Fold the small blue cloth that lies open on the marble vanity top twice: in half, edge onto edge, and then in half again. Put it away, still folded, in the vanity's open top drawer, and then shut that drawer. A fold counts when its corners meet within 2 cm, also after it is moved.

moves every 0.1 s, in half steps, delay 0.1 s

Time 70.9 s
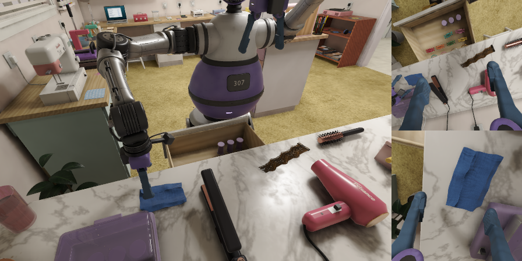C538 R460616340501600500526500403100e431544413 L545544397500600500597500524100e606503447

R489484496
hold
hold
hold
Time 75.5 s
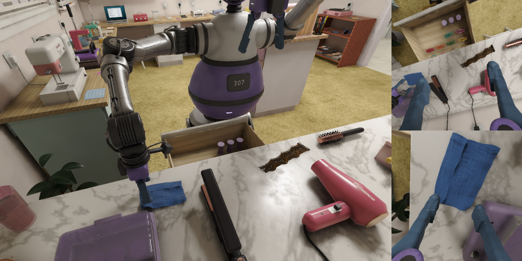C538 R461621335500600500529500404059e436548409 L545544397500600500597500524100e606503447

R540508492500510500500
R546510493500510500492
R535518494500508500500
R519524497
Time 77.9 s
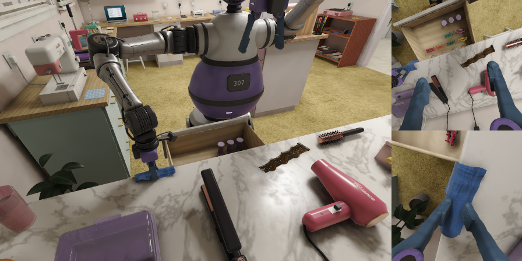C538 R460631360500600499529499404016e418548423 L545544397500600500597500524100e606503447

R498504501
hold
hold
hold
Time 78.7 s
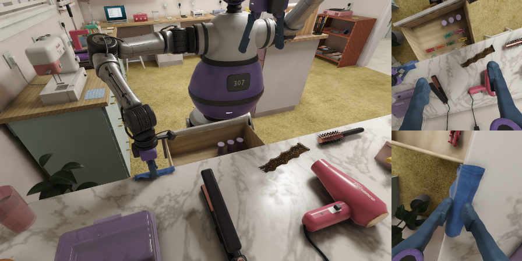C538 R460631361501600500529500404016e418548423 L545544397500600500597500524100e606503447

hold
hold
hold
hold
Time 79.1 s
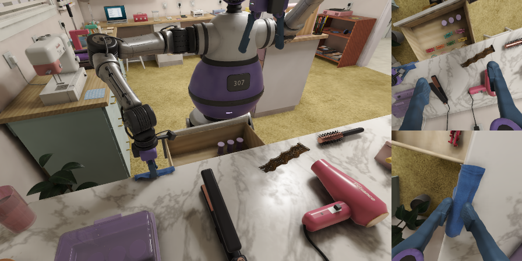C538 R460631361501600500529500404016e418548423 L545544397500600500597500524100e606503447

hold
hold
hold
hold
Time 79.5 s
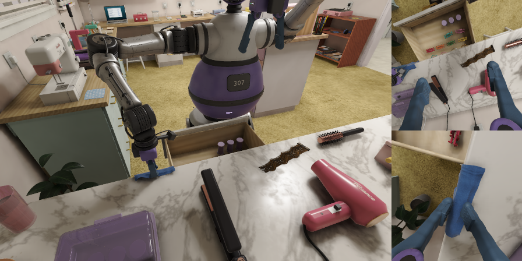C538 R460631361501600500529500404016e418548423 L545544397500600500597500524100e606503447

hold
hold
hold
hold
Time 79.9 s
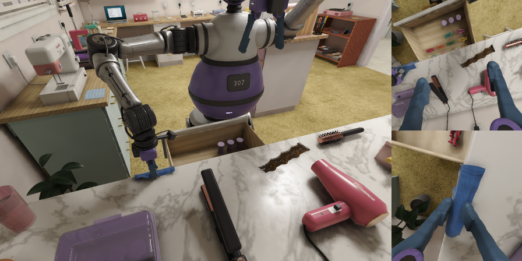C538 R460631361501600500529500404016e418548423 L545544397500600500597500524100e606503447

hold
hold
hold
hold
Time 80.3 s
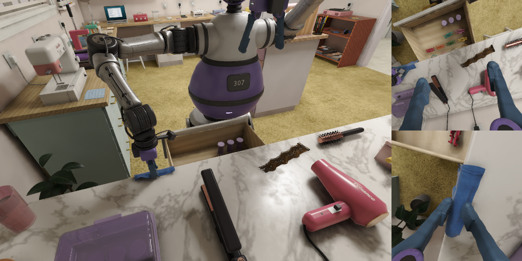C538 R460631361501600500529500404016e418548423 L545544397500600500597500524100e606503447

hold
hold
hold
hold
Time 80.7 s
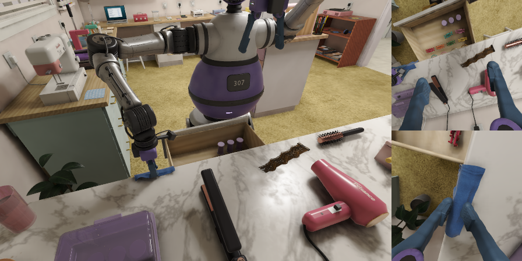C538 R460631361501600500529500404016e418548423 L545544397500600500597500524100e606503447

hold
hold
R500504494
R502504487
R504504483
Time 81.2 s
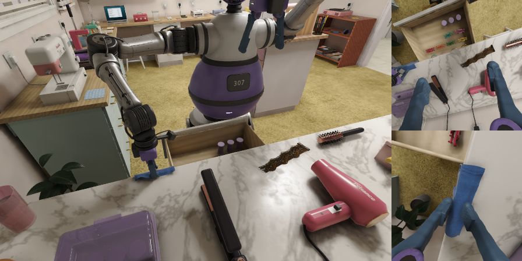C538 R460631360501600500529500404016e418548423 L545544397500600500597500524100e606503447

R504504483
R503504485500500500497
R503504485500500500511
R503504485
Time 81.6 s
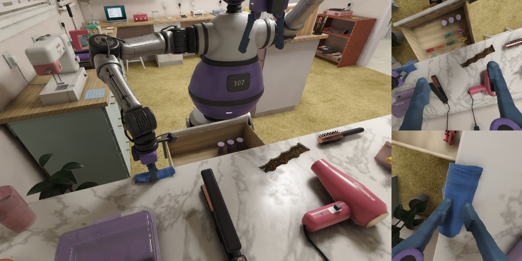C538 R461631357501600500529500404015e421549421 L545544397500600500597500524100e606503447

R503502482500500500525
R502504480
R502504480501500502514
R502504480e517496489
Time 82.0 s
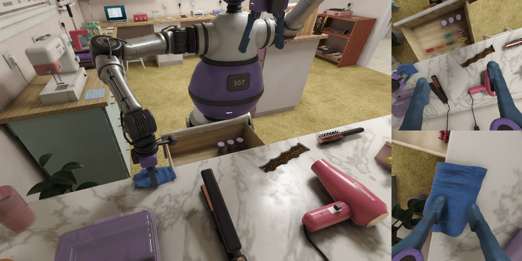C538 R461631353501600500528500404042e424549418 L545544397500600500597500524100e606503447

R503506482500500500513e518498485
R503506482
R502506480500500500513
R502506480
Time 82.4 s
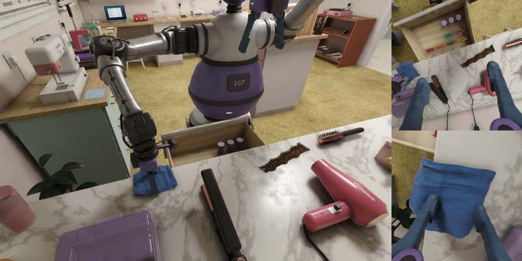C538 R462631349501600500528500404067e427549415 L545544397500600500597500524100e606503447

R501506483501498502513
R503506482
R502504480500500500513
R502506480
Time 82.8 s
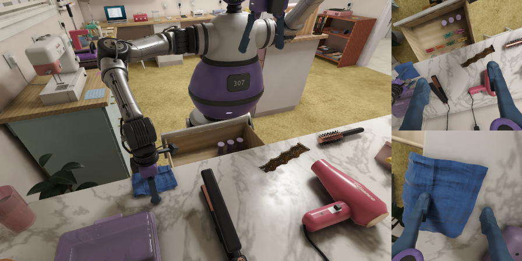C538 R463632345500600501529501404088e430550413 L545544397500600500597500524100e606503447

R503502482
R502486487
R500468494
R496450498
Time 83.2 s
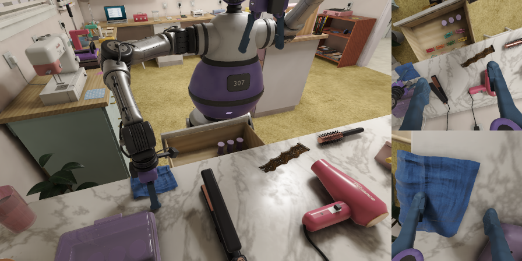C538 R463630341500600501529501404100e433550411 L545544397500600500597500524100e606503447

R490442498e492474506
R481438493e492472509
R475440489e495476507
R477452491
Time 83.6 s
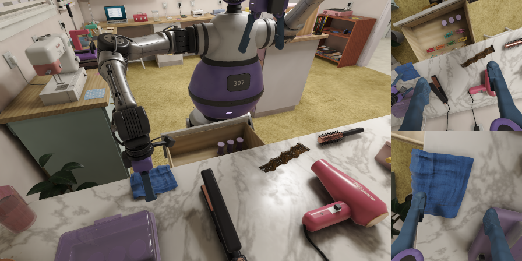C538 R461619341500600501529500404100e431546413 L545544397500600500597500524100e606503447

R482468494
R492484496
R499496498
R500500500
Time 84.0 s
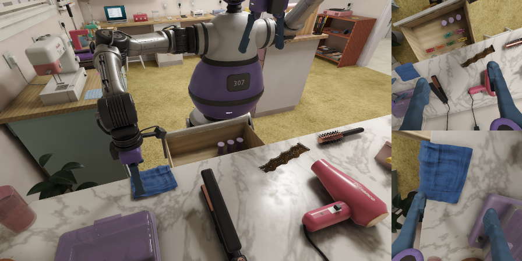C538 R457611339500600501529500404100e430543413 L545544397500600500597500524100e606503447

hold
R501504502500500500494
R506516513500498500500
R510532528500494500484
R512546542500492500500
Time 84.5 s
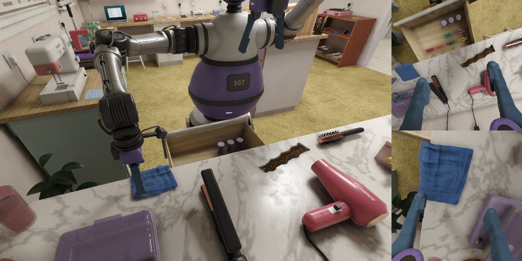C538 R458613340500600501530501404097e430543414 L545544397500600500597500524100e606503447

R514554548500492500494
R514548541500494500500
R510538528500494500500e489504509
R506532516
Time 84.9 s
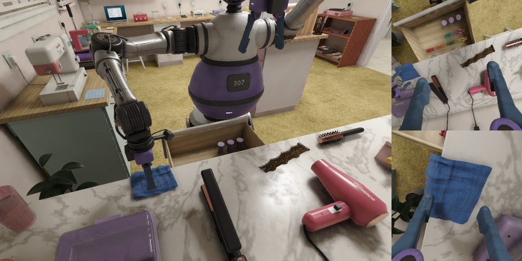C538 R460623350500600501535501406078e424547418 L545544397500600500597500524100e606503447

R504530507
R500530503
R502526499
R506516492
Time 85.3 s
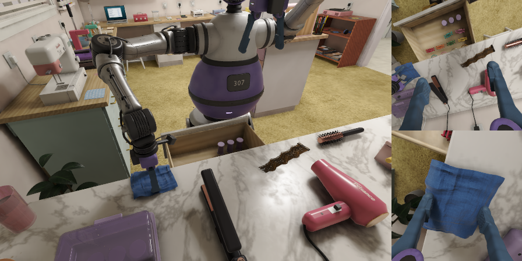C538 R461631352500600501536501407078e424549417 L545544397500600500597500524100e606503447

R513508484
R516508476
R518508472
R518508472
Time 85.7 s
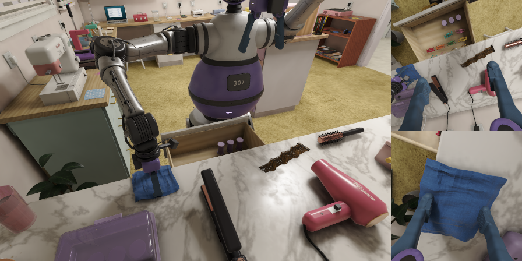C538 R464631348500600500536500407078e429550414 L545544397500600500597500524100e606503447

R518508472
R518508472
R518508475500500500490
R514506480500500500490e525498487
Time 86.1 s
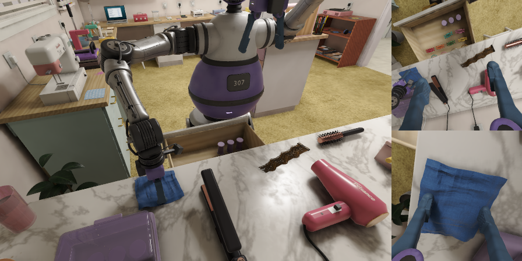C538 R468631342500600500536500407078e434551410 L545544397500600500597500524100e606503447

R508506488500500500490
R504506489500500500492
R501506489500500500490
R502506490500500500490
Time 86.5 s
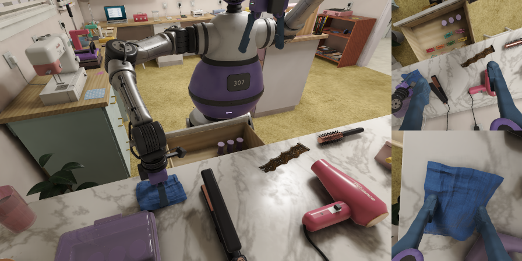C538 R470631339500600500536500407059e438551408 L545544397500600500597500524100e606503447

R504506492500500500490
R502506490500500500492
R501506489500500500490
R502506490500500500490
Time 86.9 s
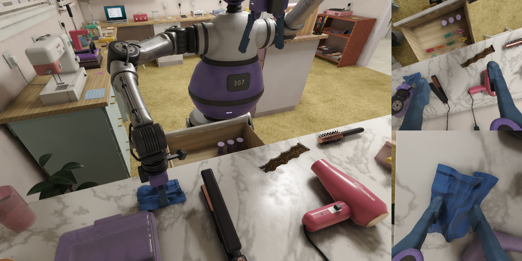C538 R470631337500600500536500407043e440551407 L545544397500600500597500524100e606503447

R506506492500500500490
R504506492
R502506490500500500490
R504506489
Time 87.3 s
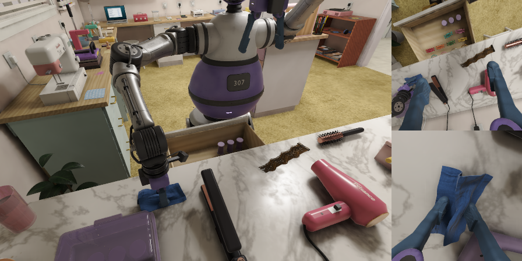C538 R471631335500600500536500407028e442552406 L545544397500600500597500524100e606503447

R505506490500500500491
R502506490
R499506490500500500495
R502506490500500500495
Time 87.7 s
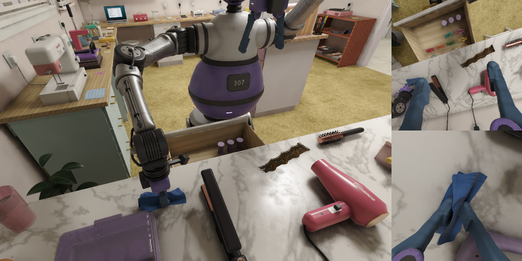C538 R472631333500600500536500407010e445553405 L545544397500600500597500524100e606503447

R506506492
R503506495
R499506496
hold
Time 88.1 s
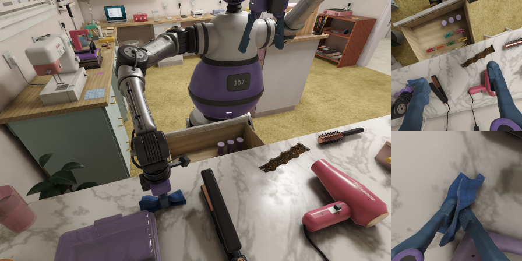C538 R473632331500600500536500407003e447554404 L545544397500600500597500524100e606503447

hold
hold
R498504507500500500510
R498502513500500500521
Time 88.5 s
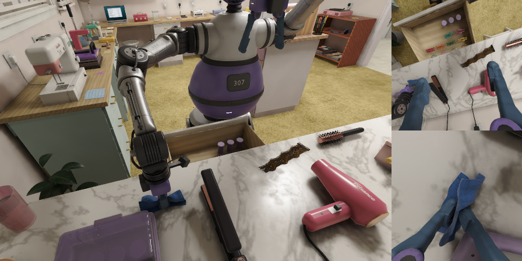C538 R472632331500600500536500407003e447554404 L545544397500600500597500524100e606503447

R494502515
R490504513503500500516
R492504515
R493506516500500500511
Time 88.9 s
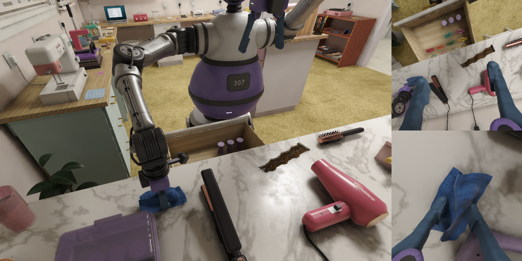C538 R471631334500600500536500407034e444553405 L545544397500600500597500524100e606503447

R492506515
R490506513500500500511
R492506515
R493506516501500502511
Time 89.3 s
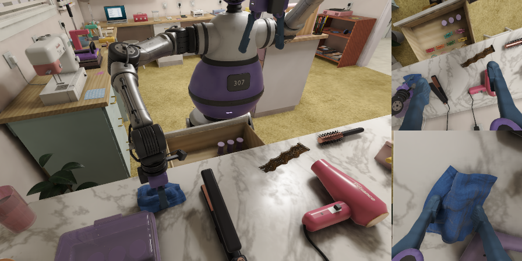C538 R470631337500600500536500407054e439552408 L545544397500600500597500524100e606503447

R492506515
R489506515502500499511e486490509
R490506516e486490509
R494506515500500500511e485496510
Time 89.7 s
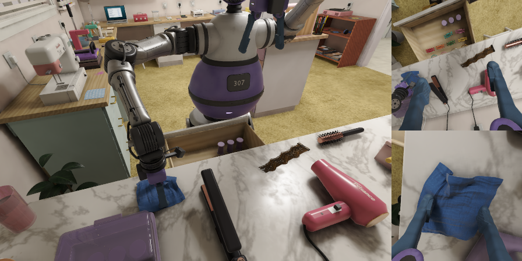C538 R469631340501600500536500407075e437551409 L545544397500600500597500524100e606503447

R493508514
R489506512
R491506508
hold
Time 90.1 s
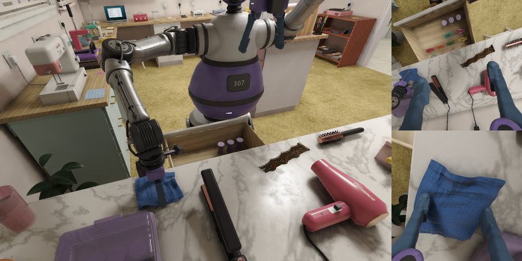C538 R467631342500600500536500407086e434550410 L545544397500600500597500524100e606504447

R497506503
hold
R495506504
R495506510
R491506518
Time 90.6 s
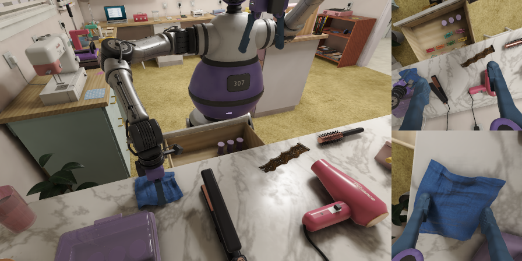C538 R467631343500600500536500407086e433550411 L545544397500600500597500524100e606504447

R491506523
R491506526
R491506526
R491504523500500500490
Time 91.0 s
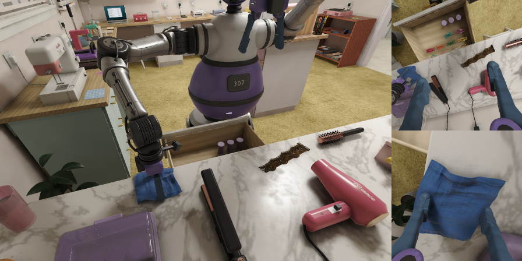C538 R466631348500600500536500407086e430549413 L545544397500600500597500524100e606504447

R493490516493504498500
R496474511485508494490
R493468514475508492491
R488472523468508490484
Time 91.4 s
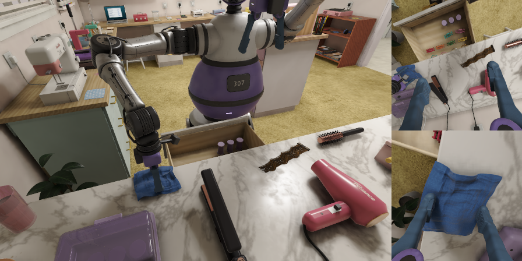C538 R464628351503600492533491406069e423548418 L545544397500600500597500524100e606504447

R484488534463506487500e428506579
R484500543459502485491
R483506548456500485500
R481506552454502486490
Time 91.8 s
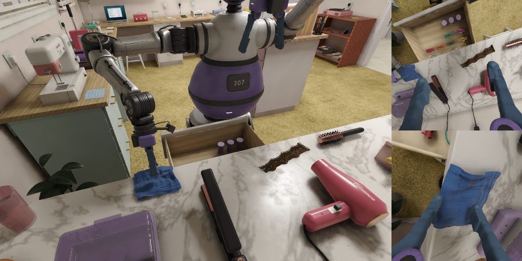C538 R461626359511592463527461412048e408549435 L545544397500600500597500524100e606503447

R482504547454502486500
R483504538457500486496
R488512529464500488500
R491522518472500492500
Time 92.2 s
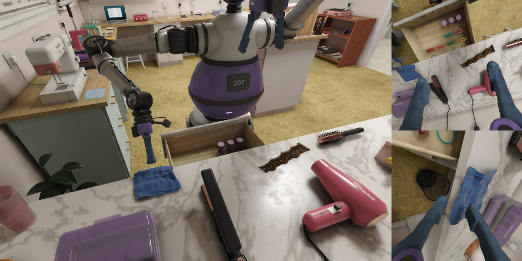C538 R457627369519574435520432429034e397557459 L545544397500600500597500524100e606503447

R498530501476500494500
R504530489481500496500
R506524479489498496500
R506514474496500498497
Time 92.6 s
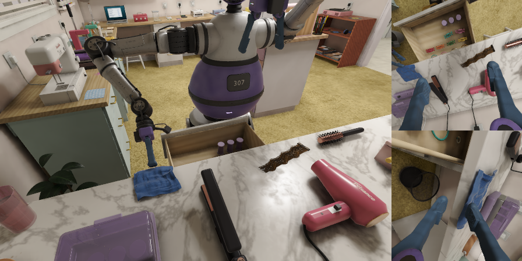C538 R457633369523561424517421441034e396558461 L545544397500600500597500524100e606503447

R508508472
R506506474e511502473
R504504483e507504486
Re503502497
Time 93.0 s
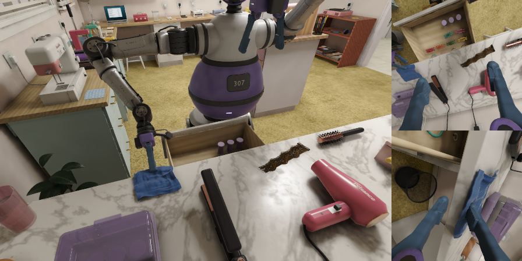C538 R459635363523560424517420442031e399558454 L545544397500600500597500524100e606504447

hold
R499498498
hold
R500500500
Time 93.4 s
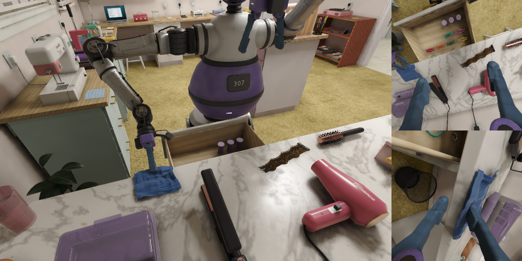C538 R459635363523560424517420442031e399558453 L545544397500600500597500524100e606504447

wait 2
R500500494
R501500489
R502502490
R500506497500500500497
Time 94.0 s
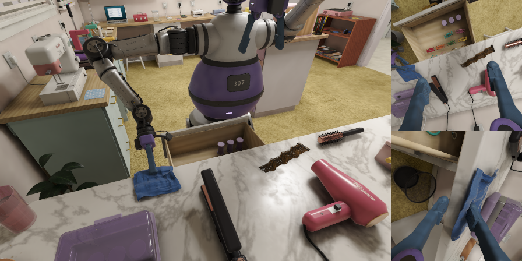C538 R459635361523560424517420442031e399558452 L545544397500600500597500524100e606504447

R498504504
R498500507500500500490
R498498507
R497500505503500500489
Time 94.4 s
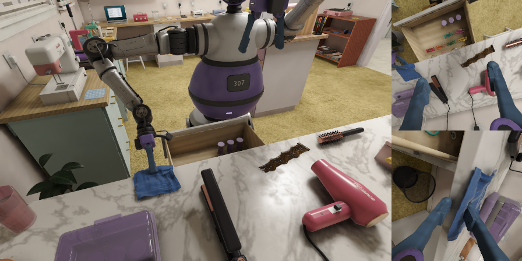C538 R459634362523560423517420443021e399558452 L545544397500600500597500524100e606504447

R498496501
R498498501503500500494
R500496497500500500495
R500498497
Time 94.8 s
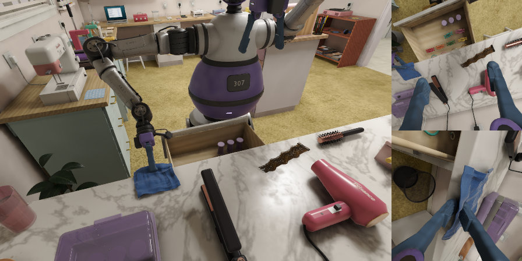C538 R459633362523560424517420442003e399558453 L545544397500600500597500524100e606504447

hold
R502500499
R500500500500500500495
R497498500501500502500
R496490498507502502500
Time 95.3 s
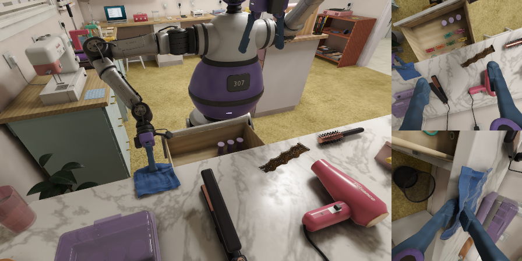C538 R459632361523560424517420442002e399558453 L545544397500600500597500524100e606504447

R497482500514500504500
R501476502517500504500
R503474500517500504500
R503478497518500506500
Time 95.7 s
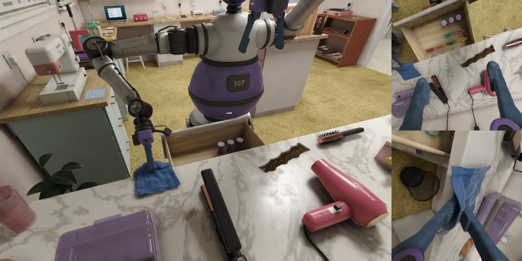C538 R459629361521567429519426436002e398557454 L545544397500600500597500524100e606504447

R503484495521500506500
R503488495521500506500
R503488495521500506500
R504488492521500506500
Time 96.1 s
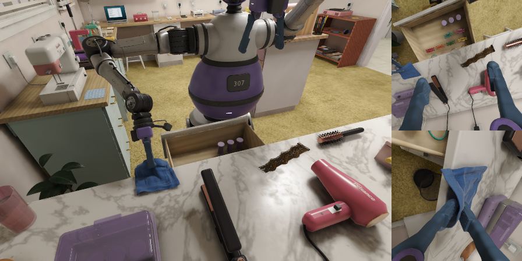C538 R459625360518579441522438424002e400555450 L545544397500600500597500524100e606504447

R504490492522500508500
R504490492522500508500e514490467
R504488492521500506500e515492469
R504490492521500506500
